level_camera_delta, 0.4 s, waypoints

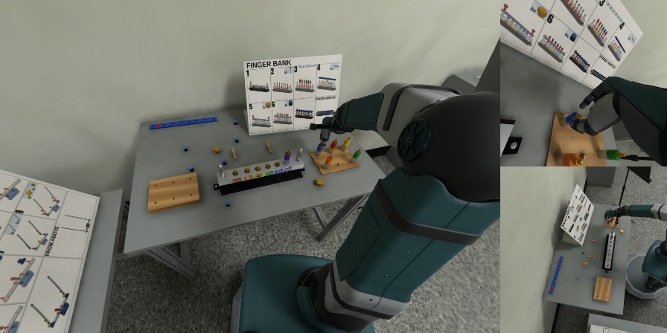R 277 533 531, -1 100 -1, 22 1 97, 15, tips 15 25 124, 15 68 126, 7 43 74. Base. Head 5 53. Camera 1424, 0 79 61, 100 0 0

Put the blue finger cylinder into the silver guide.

R503530500501500500499t500500500i500500500m500500499
